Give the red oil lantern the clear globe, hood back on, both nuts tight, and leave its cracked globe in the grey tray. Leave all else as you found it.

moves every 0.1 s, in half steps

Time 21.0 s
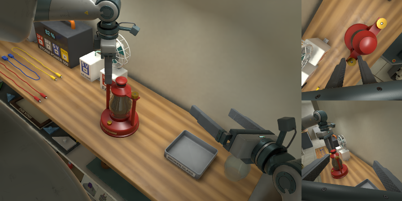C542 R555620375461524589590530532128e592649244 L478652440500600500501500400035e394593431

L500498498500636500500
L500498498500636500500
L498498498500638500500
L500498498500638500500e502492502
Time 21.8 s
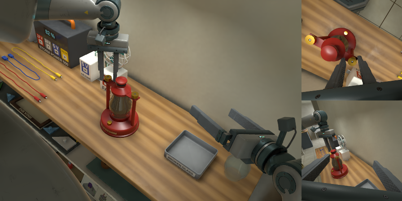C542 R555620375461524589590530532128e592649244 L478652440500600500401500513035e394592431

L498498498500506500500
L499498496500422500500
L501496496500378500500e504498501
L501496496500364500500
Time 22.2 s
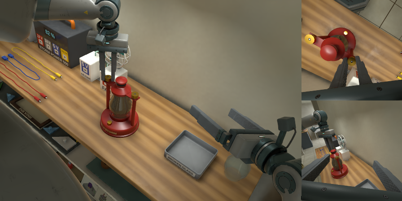C542 R555620376461524589590530532128e592649244 L478652440500600500400500491023e394592431

L501496496500362500500
L501496496500362500500
L501496496500364500500
L501496496500364500500
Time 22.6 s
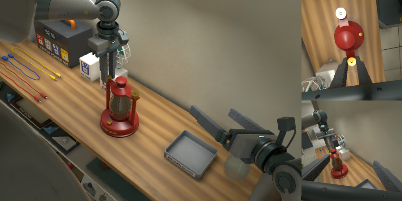C542 R555620376461524589590530532128e592649244 L478652440500600500433500425023e394593431

L501496496500362500500
L501496496500362500500e506504501
L501496496500362500500
L501496496500362500500
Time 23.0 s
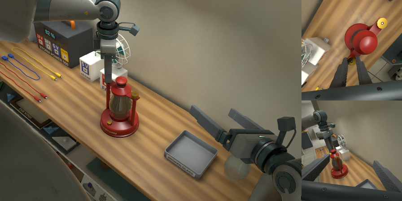C542 R555620375461524589590530532128e592649244 L478652440500600500512500401023e394593431

L501496496498362500500
L501496496500364500500e504500501
L501496496500364500500
L502496498500364500500
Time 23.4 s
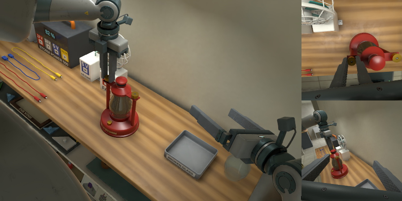C542 R555620375461524589590530532128e592649244 L478652440500600500583500444023e394594431

L502496498500362500500
L502496498500362500500
L502496498500362500500
L502496498500362500500
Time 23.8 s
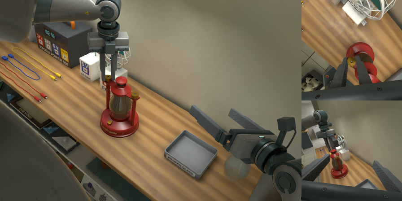C542 R555620375461524589590530532128e592649244 L478652440500600500593501536023e395595431

L501496496500362500500e500504500
L501496496500362500500
L499496496502380500500
L499496496500424500500
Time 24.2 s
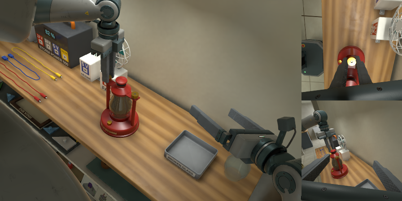C542 R555620376461524589590530532128e592649244 L478652440500600500537500593023e395596431

hold
hold
hold
L501496496500548500512
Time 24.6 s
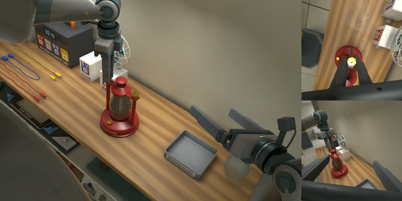C542 R555620375461524589590530532128e592649244 L478652440500600500523500597023e394596431

L501496496500594500500
L502496498500628500500e502492502
L498498498500634500500
L498498498500636500500
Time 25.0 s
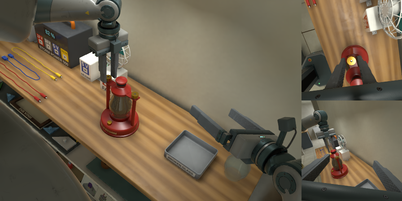C542 R555620375461524589590530532128e592649244 L479651440500600500571500570035e395595431

L498500498500636500500
L500498498500638498500
L500498498500636498500
L500498498500636500500e502492502
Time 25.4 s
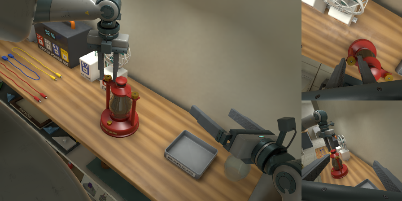C542 R555620375461524589590530532128e592649244 L478651440500600500599500483035e394595431

L500498498500636500500
L500496498500638500500
L500498498500638500500
L500498498500636500500
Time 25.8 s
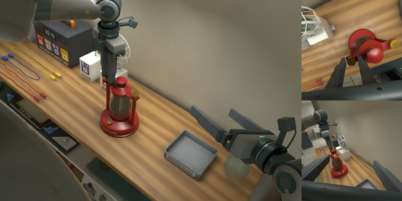C542 R555620375461524589590530532128e592649244 L478651440499600500552500414035e394593431

L500498498500636498500
L499498496500636498500
L497498496500636500500e502490502
L498498498500636500500
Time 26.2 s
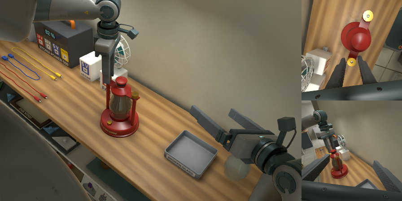C542 R555620375461524589590530532128e592649244 L478651440500600500481500402035e394593431

L500498498500636500500
L500498498500636500500
L500498498500638500500
L500498498500638500500
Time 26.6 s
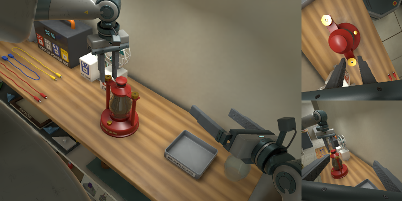C542 R555620375461524589590530532128e592649244 L478651440500600500409500459035e394592431

L500498498500636500500
L500498498500626500465
L500498498500552500500
L500498498500462500500e504498501
